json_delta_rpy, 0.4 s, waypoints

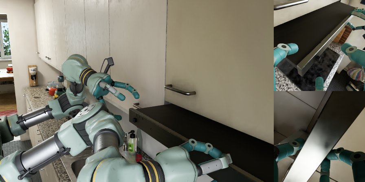R 509 -601 1493, 99 0 -11, 11 0 99, 37, tips 0 -39 146, 8 19 141, -8 19 141. L 481 -226 1531, 45 -78 -43, -53 -62 58, 89, tips 0 53 147, 45 -26 147, -45 -26 147. Camera 154 -924 1747, 46 86 -22, 88 -47 0

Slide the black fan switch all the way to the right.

{"right": {"position": {"x": -10.1, "y": -2.1, "z": 1.5}, "rotation": {"roll": -0.1, "pitch": -0.5, "yaw": -0.2}, "grip": 0.15, "thumb": {"thumb_x": 0.0, "thumb_y": 26.9, "thumb_z": -8.8}, "index": {"index_x": -4.8, "index_y": -16.9, "index_z": -6.7}, "middle": {"middle_x": 4.8, "middle_y": -16.9, "middle_z": -6.8}}, "left": {"position": {"x": -7.5, "y": 2.7, "z": 3.4}, "rotation": {"roll": 0.0, "pitch": -0.1, "yaw": 0.0}, "thumb": {"thumb_x": 0.0, "thumb_y": -0.2, "thumb_z": 0.0}, "index": {"index_x": 0.3, "index_y": -0.3, "index_z": 0.0}, "middle": {"middle_x": -0.1, "middle_y": 0.1, "middle_z": 0.2}}}
